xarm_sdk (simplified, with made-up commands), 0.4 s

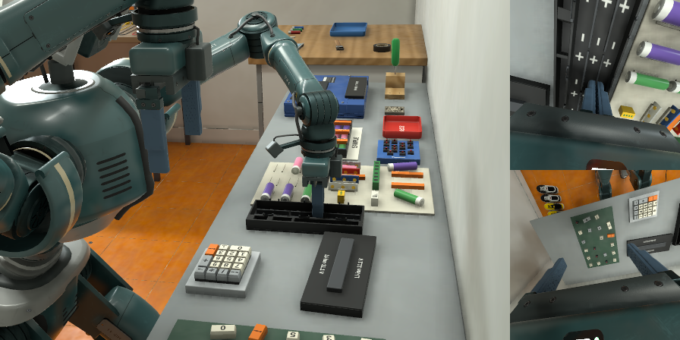R 319 -264 327, 0 0 -100, 0 100 0, 110. L 426 188 19, 0 -1 -100, -1 100 -1, 2. Base. Camera 564 -907 577, -21 89 -39, 98 22 -4
right.set_servo_cartesian([318.9, -264.5, 326.9, 180.0, 0.0, -180.0])
right.set_gripper_position(850)
left.set_servo_cartesian([425.7, 188.1, 19.4, -179.6, 0.0, -179.5])
left.set_gripper_position(18)
base.move(0.0, 0.0, 0.0)

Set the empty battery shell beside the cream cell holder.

right.set_servo_cartesian([318.5, -264.4, 327.1, 180.0, 0.0, -180.0])
left.set_servo_cartesian([428.1, 187.5, 19.3, -179.6, 0.1, -179.5])
left.set_gripper_position(134)
base.move(-0.2, 0.2, 0.0)
